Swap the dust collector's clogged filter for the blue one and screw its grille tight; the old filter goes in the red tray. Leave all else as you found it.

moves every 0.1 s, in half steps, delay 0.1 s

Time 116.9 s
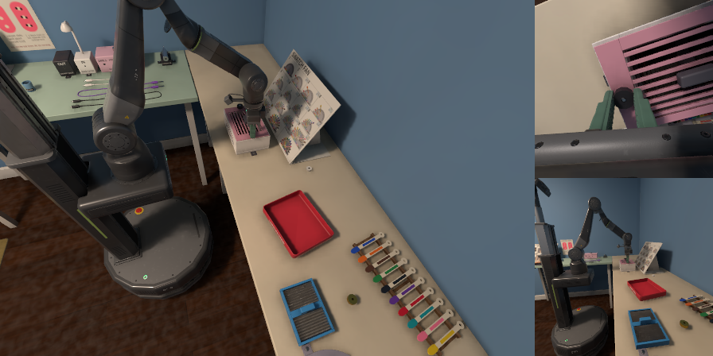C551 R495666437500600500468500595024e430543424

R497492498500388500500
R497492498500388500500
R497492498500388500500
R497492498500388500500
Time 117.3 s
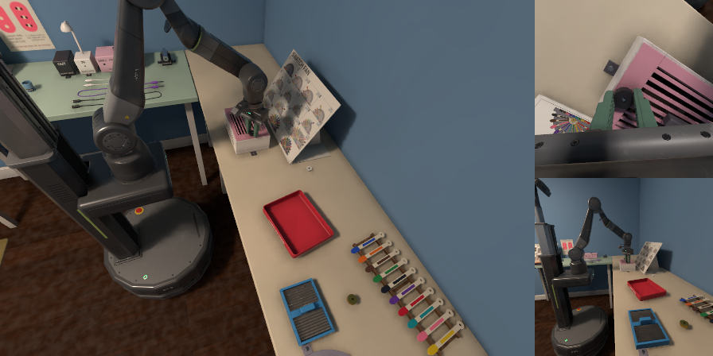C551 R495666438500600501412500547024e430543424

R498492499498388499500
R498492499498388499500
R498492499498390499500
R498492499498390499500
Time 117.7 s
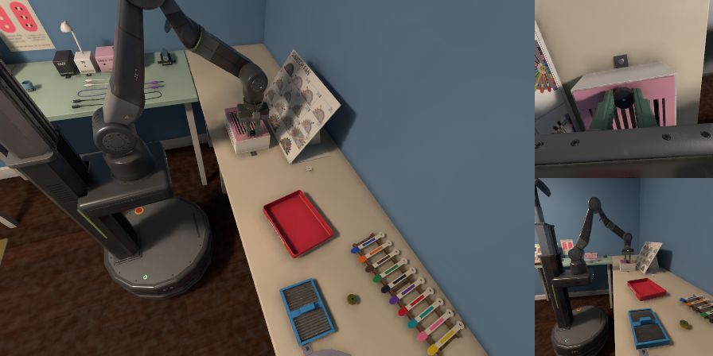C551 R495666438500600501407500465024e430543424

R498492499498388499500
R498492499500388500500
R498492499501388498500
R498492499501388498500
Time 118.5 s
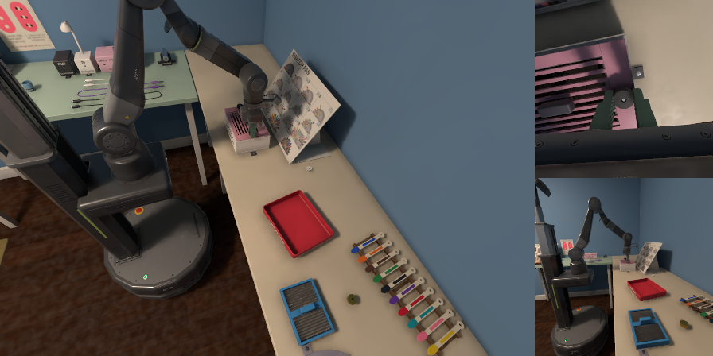C551 R495666437500600500525500403024e430543424

hold
R498492499501500498513
hold
hold
R498494499
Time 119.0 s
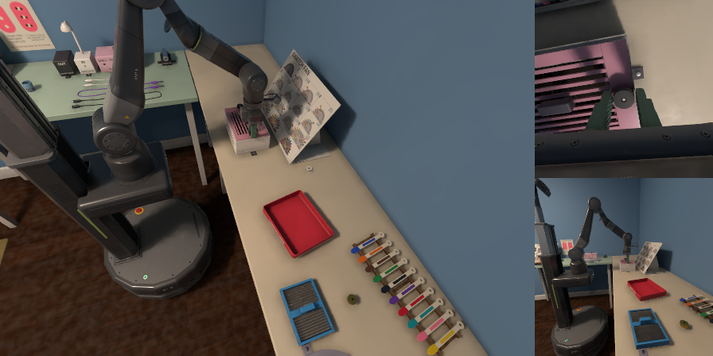C551 R495665437500600500526500403037e430543424

R498502499500508500500
R500504500500548500500
R497502501500590500500
R497502501500608500500
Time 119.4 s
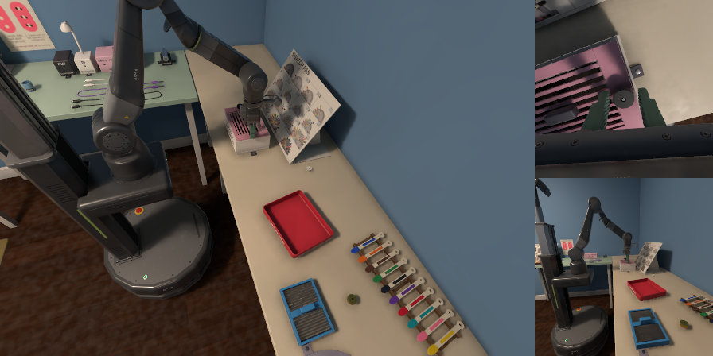C551 R495666437500600500490500401037e430543424

R498502499500612500500
R498500499500612500500
R498498499500612500500
R498498499501610498500
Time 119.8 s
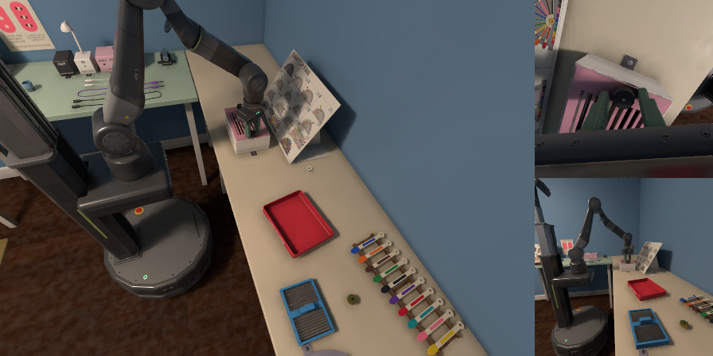C551 R495666437500600500425500434037e430543424

R498500499501610498500
R498498499500612500500
R498498499500612500500
R498498499500612500500
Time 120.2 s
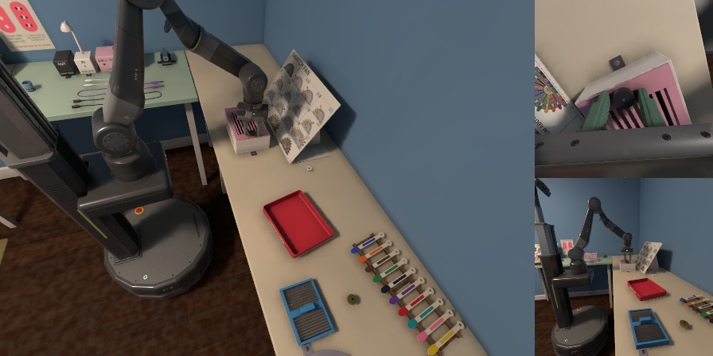C551 R495666437500600500403500524037e430543424

R498500499500612500500
R498500499500612500500
R498498499500610500500
R498498499501610498500
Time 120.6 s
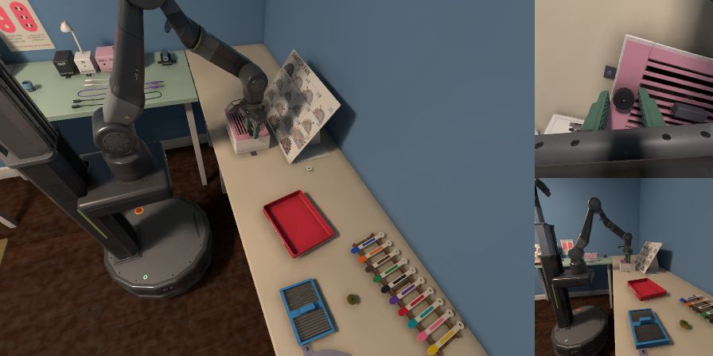C551 R495666437500600500455500589037e430543424

R498498499501612498500
R498498499500612500500
R498498499500612500500
R498500499500612500500
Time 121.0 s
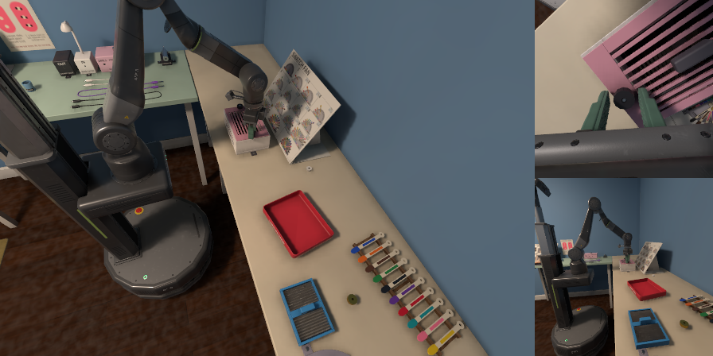C551 R495666437500600500538500593037e430543424

R497498501501610498500
R498498499501610498500
R498498499500604500500
R498500499500564500500
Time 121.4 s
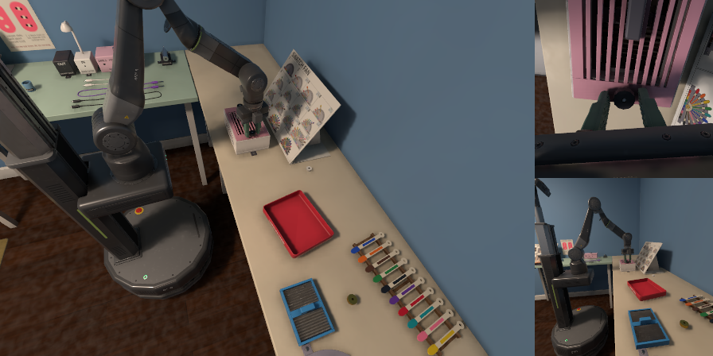C551 R495666437500600500590500543037e430543424

R498498499500522500500
R498498499
hold
R497498501501500498463
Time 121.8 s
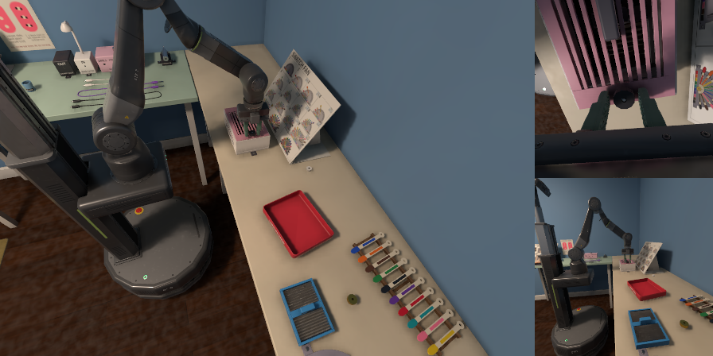C551 R495666437500600500597500525037e430543424

R498498499
hold
R498500499
hold
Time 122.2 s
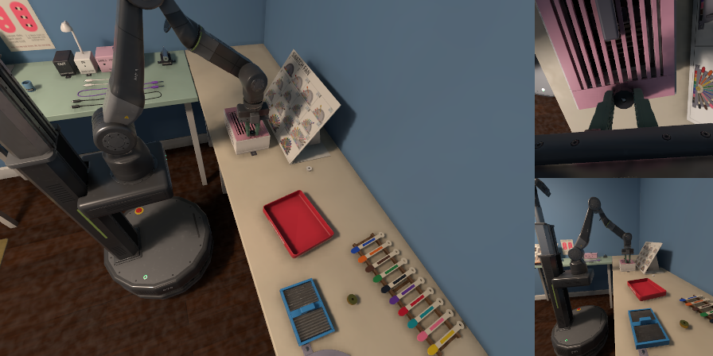C551 R495666437500600500597500525024e430543424

hold
R497500501500492500500
R497498501500452500500
R497498501500410500500
R497496501500392500500
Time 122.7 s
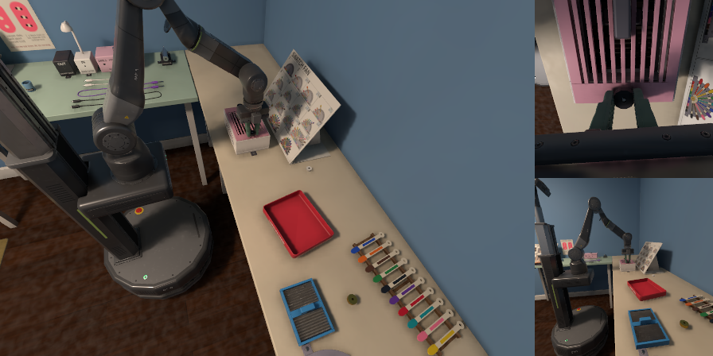C551 R495666437500600500588500548024e430543424

R497496501500388500500
R497494501500386500500
R497494501500386500500
R497492501500388500500
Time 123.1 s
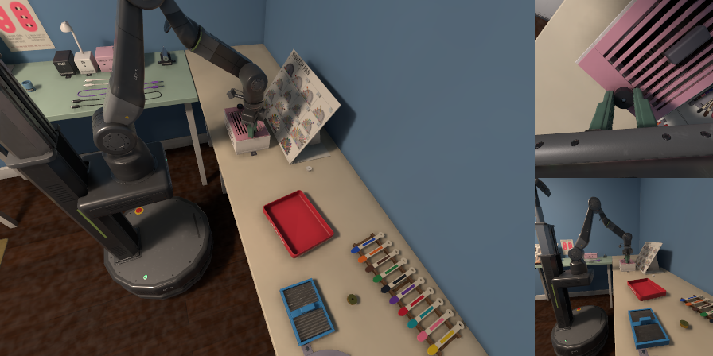C551 R495666437500600500521499598024e430543424

R498492499500388500500
R498492499498388499500
R498492499498388499500
R498492499498388499500
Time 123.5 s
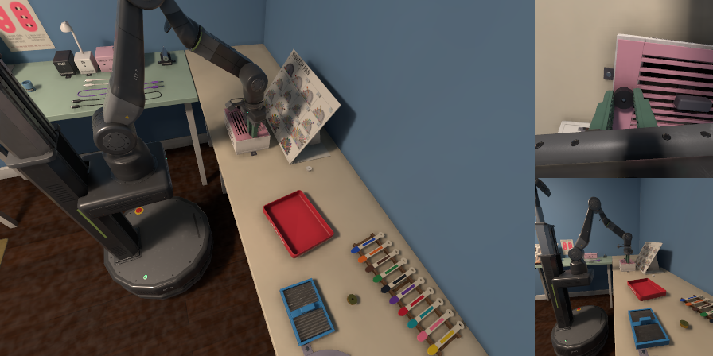C551 R495666437500600501432500573024e430543424

R498492499498388499500
R498492499498388499500
R498492499498388499500
R498492499498388499500
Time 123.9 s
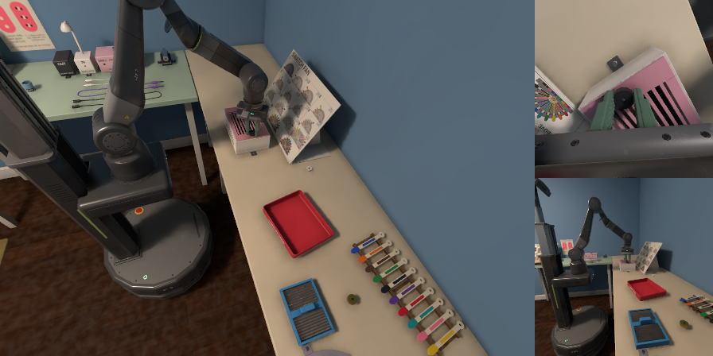C551 R495666438500600500400500496024e430543424

R498492499499388497500
R498492499501388498500
R498492499501388498500
R498492499501390498500
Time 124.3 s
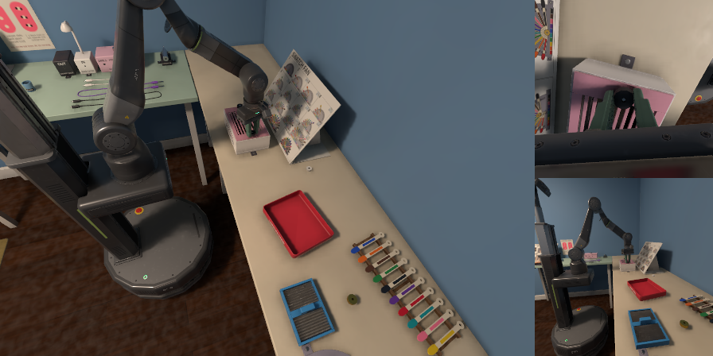C551 R495666437500600500430500429024e430543424

R498492499500390500500
R498492499500388500500
R498494499501396498500
R498494499501436498500
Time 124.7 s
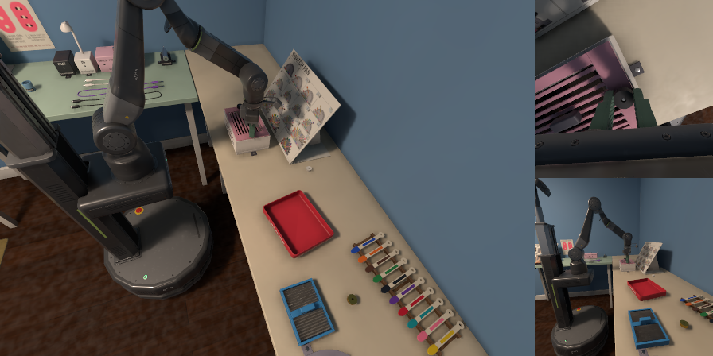C551 R495666437500600500507500400024e430543424

R498494499500478500500
hold
hold
R498494499500500500513
hold
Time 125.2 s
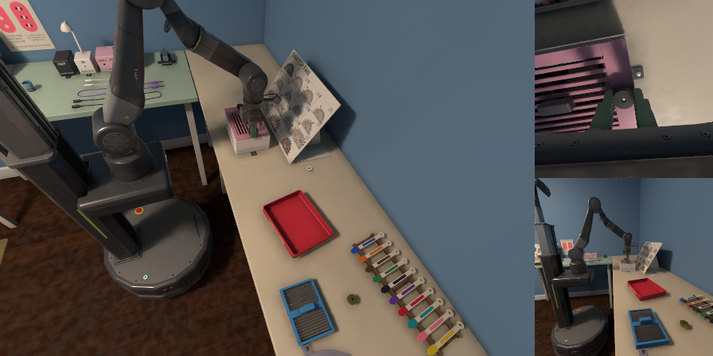C551 R495666437500600500525500403024e430543424

hold
hold
R498496499
hold
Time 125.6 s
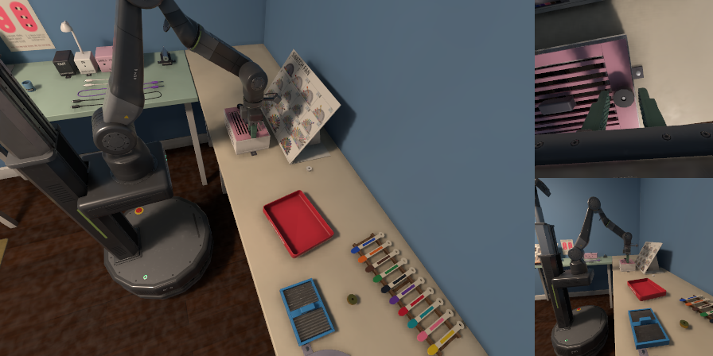C551 R495665437500600500525500403037e429542424

R498500499500526500500
R497502501501572498500
R497504501501602498500
R498502499500610500500
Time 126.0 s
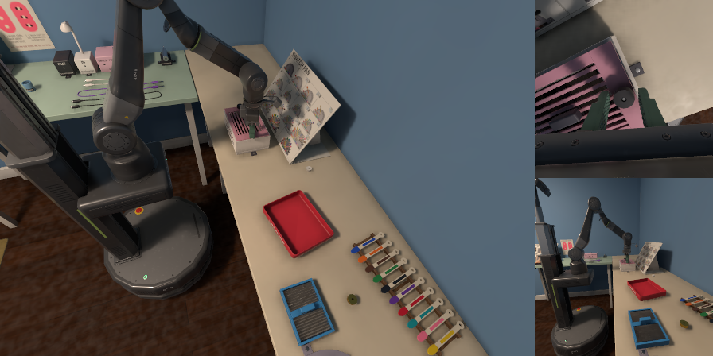C551 R495665438501600500490500401037e429543424

R498502499500610500500
R498500499500610500500
R498498499500612500500
R498498499500612500500
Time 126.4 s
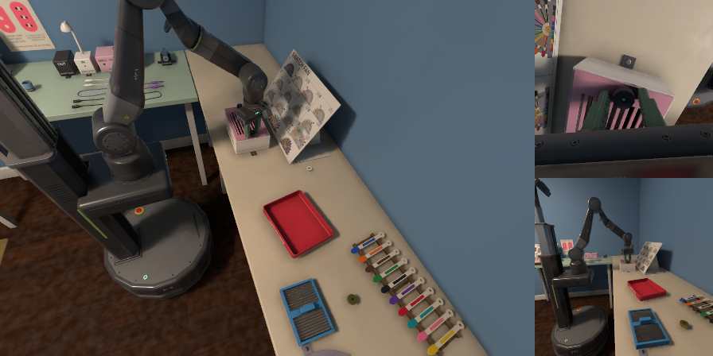C551 R495666437500600500413500451037e430543424

R498498499500612500500
R498498499501612498500
R498498499501612498500
R498498499500610500500
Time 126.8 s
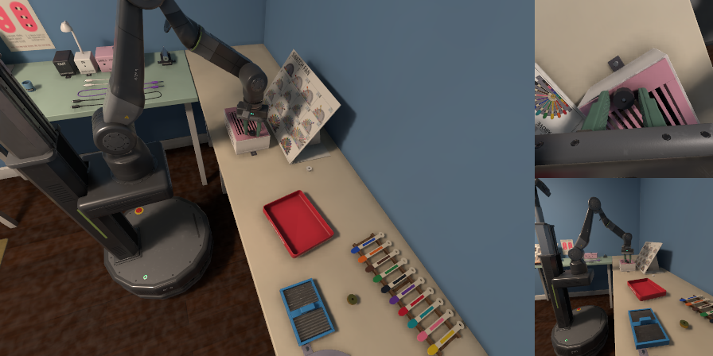C551 R495666437501600500403501524037e430543424

R498500499500610500500
R498500499500612500500
R498498499502612501500
R498498499502612501500
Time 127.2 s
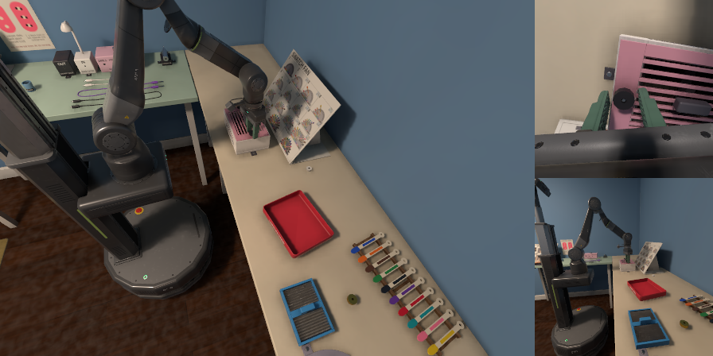C551 R495666437500600500455500589037e430543424

R498498499500612500500
R497498501500612500500
R497498501500610500500
R498498499500610500500
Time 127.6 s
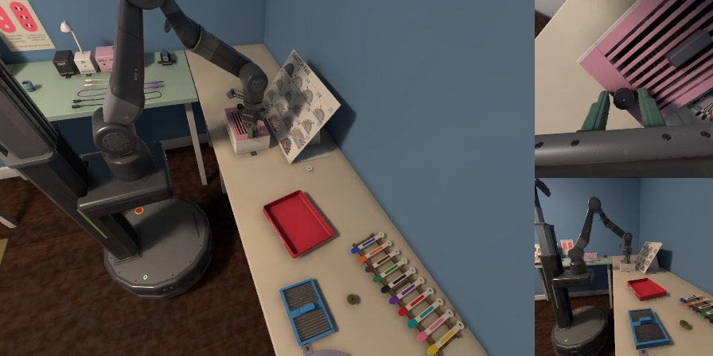C551 R495666437500600500538500593037e430543424

R498500499500612500500
R498500499500612500500
R498498499500586500500
R498498499501540498500
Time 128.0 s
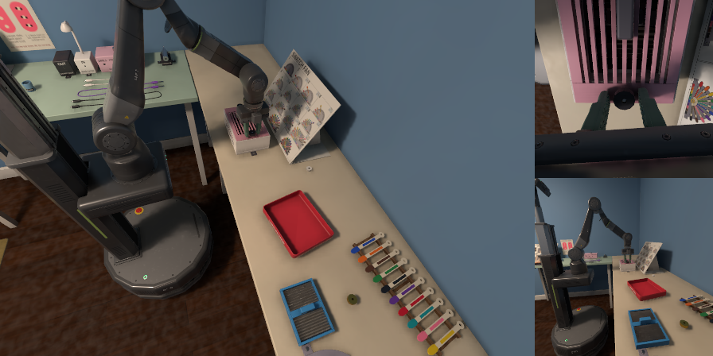C551 R495666437499600500594500535037e430543424

hold
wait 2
R498498499500500500463
hold
hold
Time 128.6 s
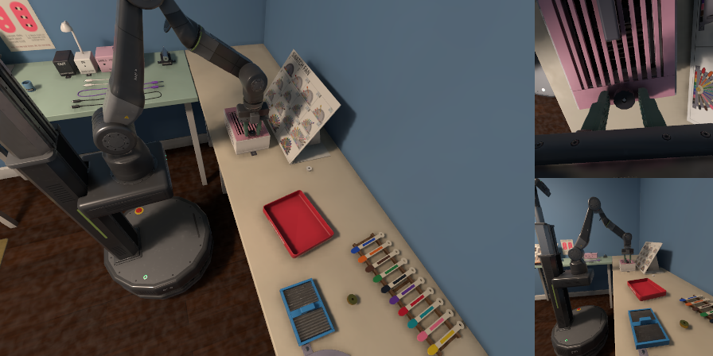C551 R495666437500600501597500525037e430543424

hold
hold
hold
R498498499498474499500
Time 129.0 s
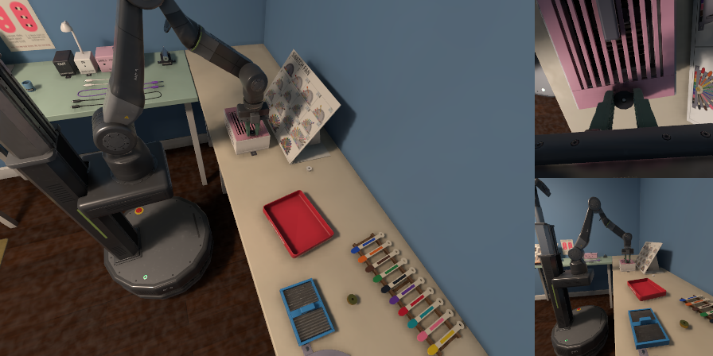C551 R495666437500600501597500525024e430543424

R498498499498428499500
R498496499500396500500
R498496499500388500500
R498494499500386500500
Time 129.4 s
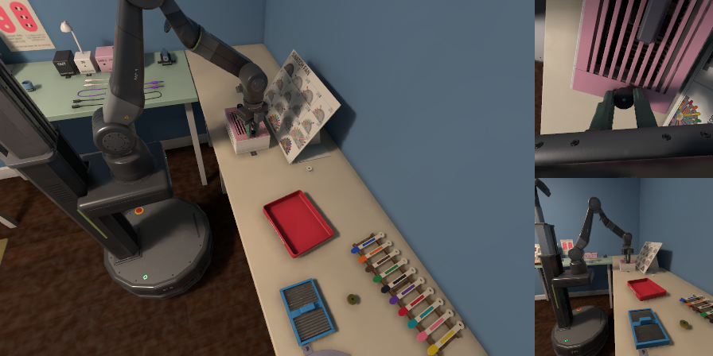C551 R495666437500600500567500574024e430543424

R498494499500386500500
R498494499498386499500
R498492499498386499500
R498492499500386500500
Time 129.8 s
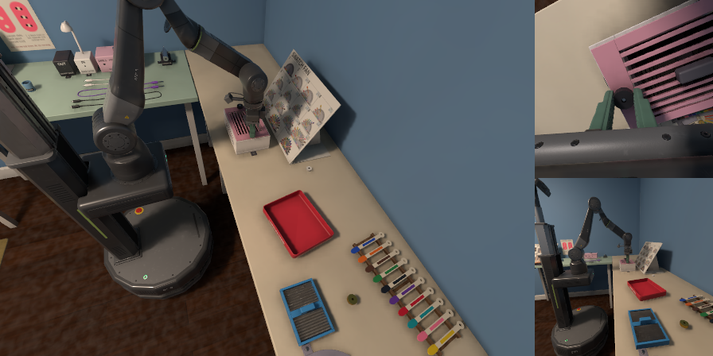C551 R495666437500600500475500597024e430543424

R498492499500386500500
R498492499498386499500
R498492499500386500500
R498492499500386500500
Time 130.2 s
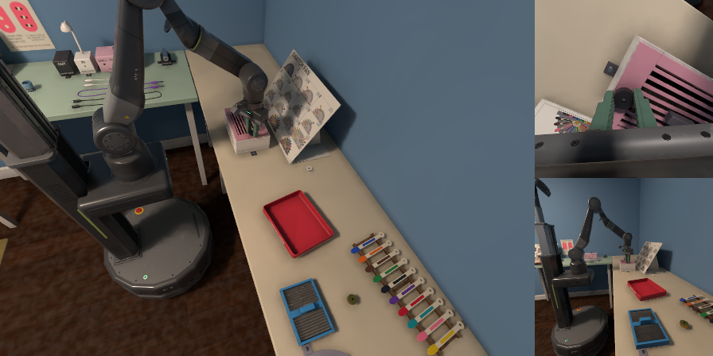C551 R495666437500600500415500553024e430543424

R498492499498386499500
R498492499500388500500
R498492499500388500500
R498492499500386500500
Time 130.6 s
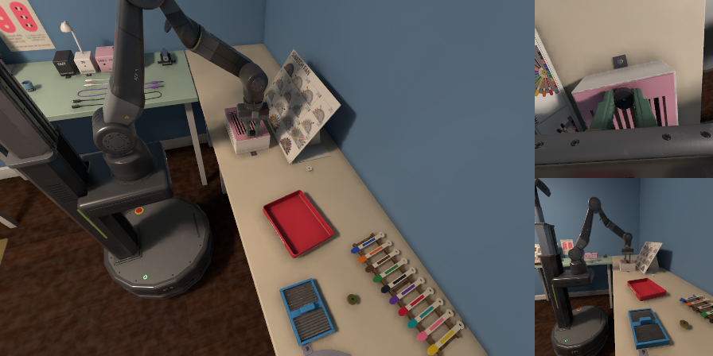C551 R495666437500600500409500459024e430543424

R498492499500386500500
R498492499500412500500
R498496499500458500500
hold
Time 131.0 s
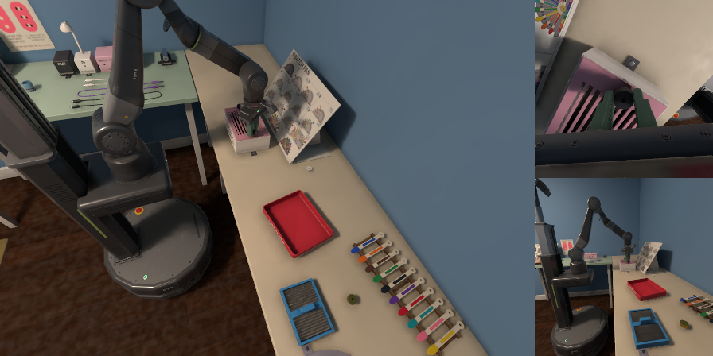C551 R495665437500600500450500414024e429542424

hold
hold
R497480498500506500500
R493464492500518500500
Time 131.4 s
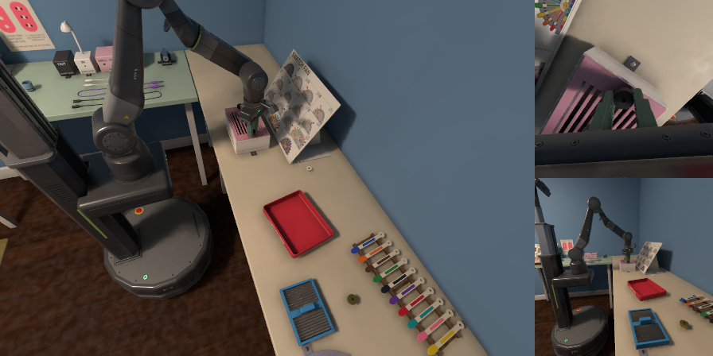C551 R495663437500600500448500414024e428542423

R487472463500548500500
R477494434500578500500
R476520425500594500500
R476542429500600500500
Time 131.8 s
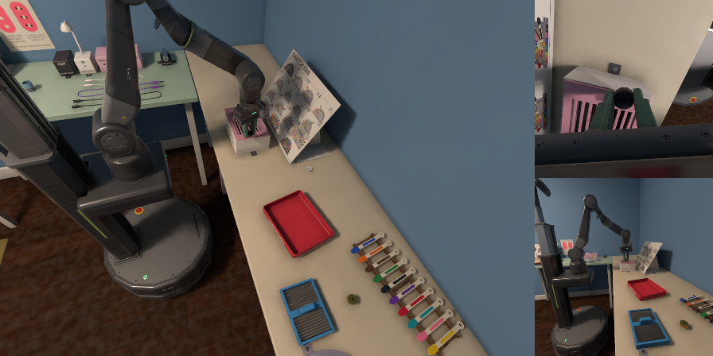C551 R492661428500600500417500444024e425540419

R482564446500600500500
R487578465498598499500
R492580482498590499500
R496572491500576500500
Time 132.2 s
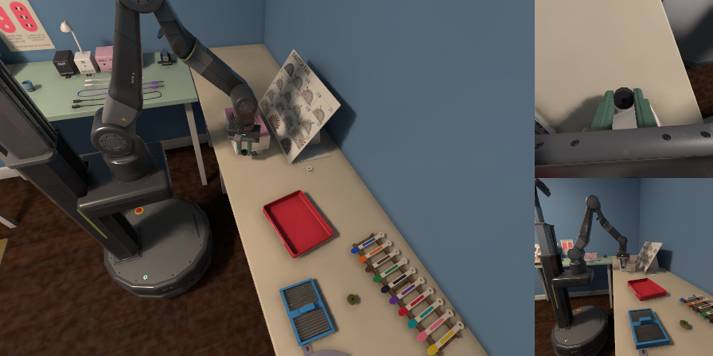C551 R488678417500600500403500524024e435544418

R497552496500544500500
R498530499
R497512501
hold
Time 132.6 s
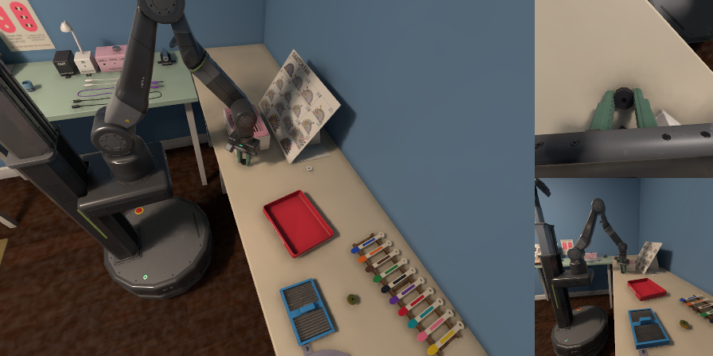C551 R488686416500600500409500542024e441548419

hold
R497500501500500500520
hold
hold
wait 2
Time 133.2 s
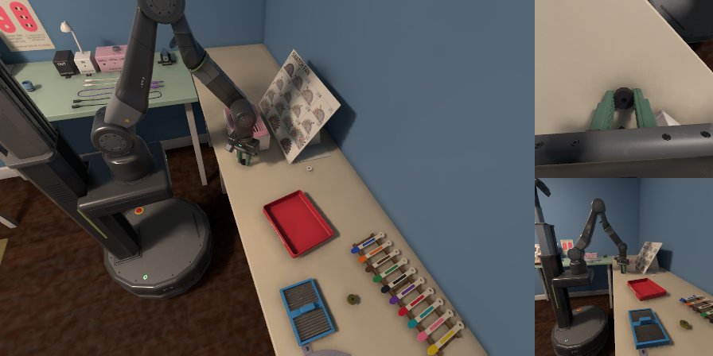C551 R488686417500600500409500543041e441548419

hold
R500484500500508500500
R500456500500522500500
R497428501500546500500
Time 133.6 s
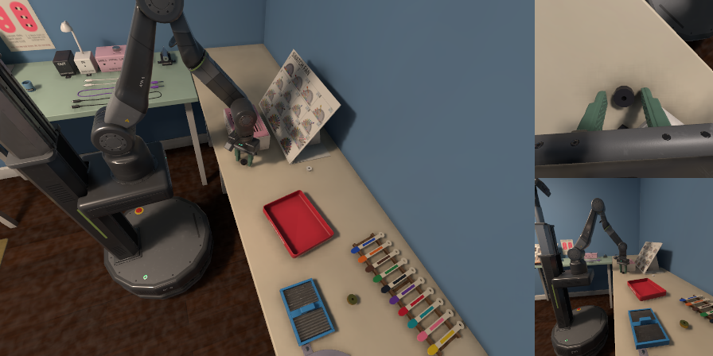C551 R488682417500600500413500549044e438546419

R497408505500574500500
R495410525500590500500
R490426554500594500500
R487448580500594500500
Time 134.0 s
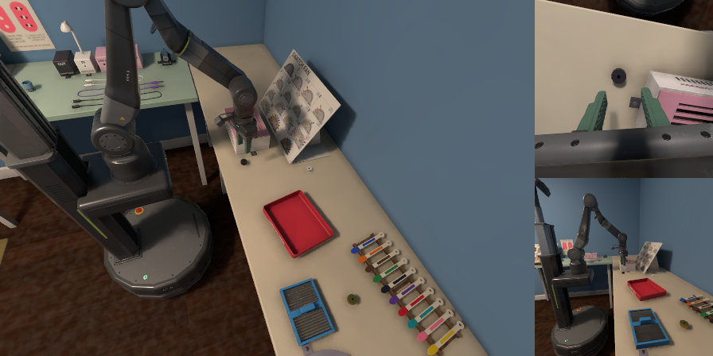C551 R488665421500600500451500587044e426540416

R486470595500596500500
R486486602500596500500
R486492602502596501500
R486494602503596499500
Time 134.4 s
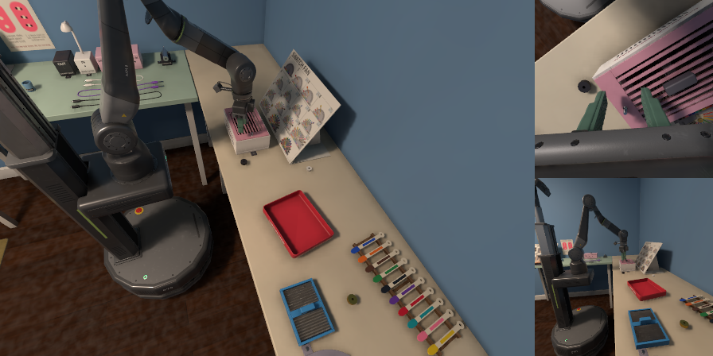C551 R485659445500600499531501595044e419538424

R484496601501596498500
R483498603501596498500
R486498602503596499500
R486506595502592501500
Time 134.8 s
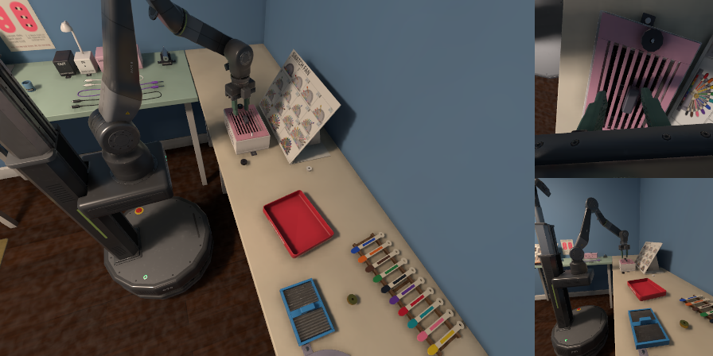C551 R482659465501600499582500558044e419540431

R487522584502588501500
R492534560503572499500
R495536525503548499500
R497526501503526499500
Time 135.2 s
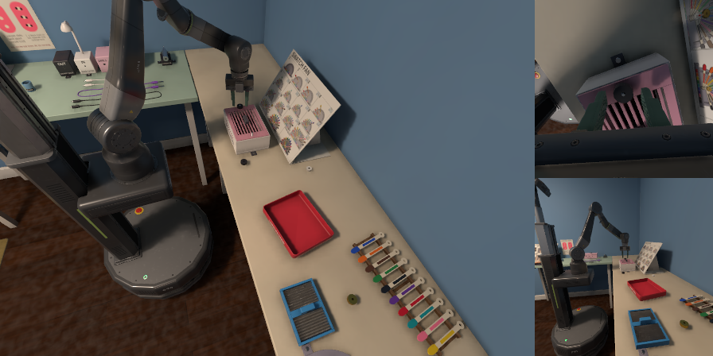C551 R480665481500600500600500499044e422545442

hold
R499500497
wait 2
R499498497500500500460
R499498497500500500460
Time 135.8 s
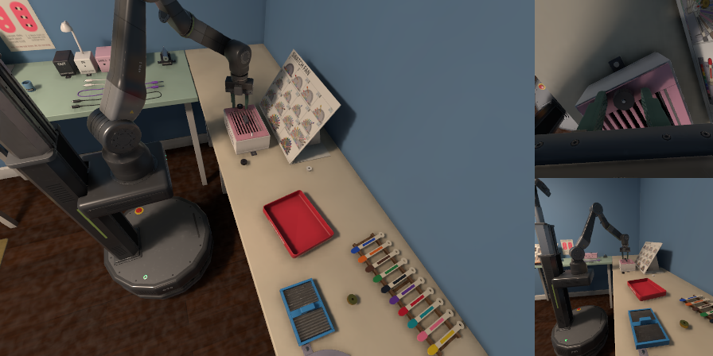C551 R480666481500600500600500495044e423546443

R498500499500500500460
hold
hold
R499498497500500500475
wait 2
R499496497500474500500
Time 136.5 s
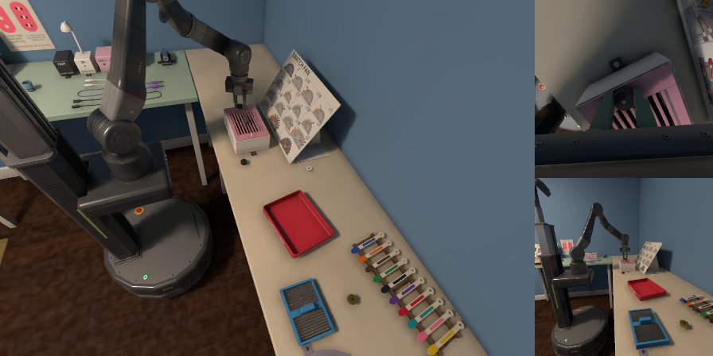C551 R480667481500600500600500495024e423546443

R499496497500430500500
R499496497500402500500
R499494497500394500500
R499494497498392499500
